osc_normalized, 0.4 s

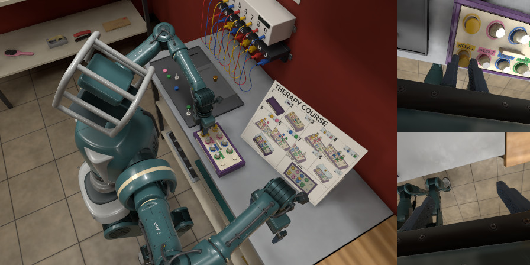R 321 -452 1048, 0 0 -100, 0 -100 0, 110. L 368 30 875, 0 0 -100, 2 -100 0, 19. Base. Camera 20 -622 1937, 25 50 -83, 89 -45 0

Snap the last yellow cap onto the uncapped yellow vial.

[0.000, 0.000, 0.000, 0.000, 0.000, 0.000, -1.00, 0.000, 0.002, -0.093, 0.000, 0.000, 0.000, 0.82, 0.000, 0.000, 0.000]
